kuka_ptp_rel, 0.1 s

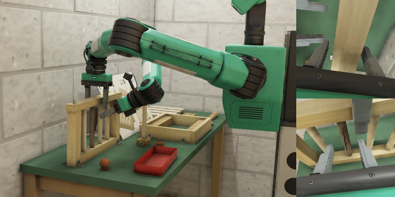R joints 98 -9 -107 97 -139 98 -63, 577 157 169, 86 -11 -50, -12 -99 0, 46. L joints 110 28 -109 90 108 -81 141, 629 120 197, 0 0 -100, 99 -12 0, 62. Torso joints 586. Camera 69 1591 475, 23 -96 -16, -97 -24 3

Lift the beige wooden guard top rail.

L: PTP_REL {A1 -0.03, A2 0.13, A3 0.04, A4 0.14, A5 -0.10, A6 0.22, A7 0.04}
